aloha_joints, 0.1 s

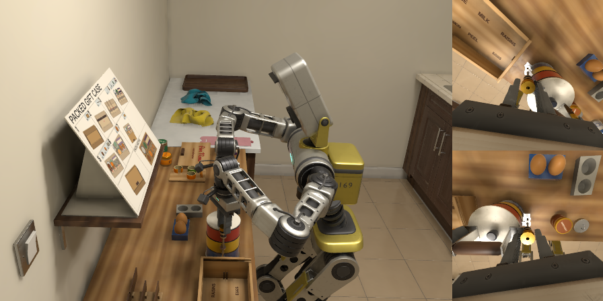R joints 105 -7 -88 83 -75 92 75, 345 124 165, 0 0 -100, 27 -96 0, 30. L joints 100 68 -81 124 -76 102 87, 341 264 165, 0 0 -100, 48 -88 0, 31. Torso joints 348. Base. Camera 336 1408 981, 1 -90 -43, -100 -2 3
[1.744, 1.192, -1.418, 2.173, -1.334, 1.788, 1.515, 0.28, 1.835, -0.128, -1.533, 1.454, -1.310, 1.603, 1.317, 0.28, 0.348, 0.000, 0.000, 0.000]

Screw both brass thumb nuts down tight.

[1.780, 1.195, -1.459, 2.174, -1.329, 1.774, 1.965, 0.28, 1.810, -0.130, -1.507, 1.457, -1.342, 1.632, 0.869, 0.28, 0.348, 0.000, 0.000, 0.000]
